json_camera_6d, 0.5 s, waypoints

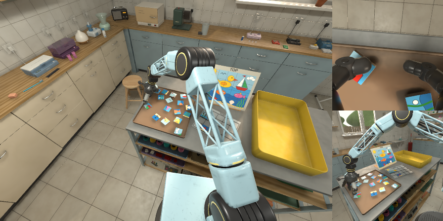R -150 -95 1125, -25 61 75, 30 -69 66, 49, tips 0 -38 159, 30 123 158, 0 35 162, -30 126 156. Base. Camera 845, 0 -63 -78
{"arm": {"position": [-0.150, -0.095, 1.125], "rotation": [-0.919, -0.395, 0.010, 0.304, -0.690, 0.657], "gripper": 0.049, "thumb": [0.000, -0.038, 0.159], "index": [0.030, 0.123, 0.158], "middle": [0.000, 0.035, 0.162], "ring": [-0.030, 0.126, 0.156]}, "base": [0.000, 0.000, 0.000]}

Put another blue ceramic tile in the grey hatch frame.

{"arm": {"position": [-0.140, -0.115, 1.116], "rotation": [-0.918, -0.396, 0.005, 0.300, -0.688, 0.661], "gripper": 0.050, "thumb": [0.000, -0.038, 0.158], "index": [0.030, 0.124, 0.157], "middle": [0.000, 0.035, 0.162], "ring": [-0.030, 0.124, 0.158]}, "base": [0.000, 0.000, 0.001]}
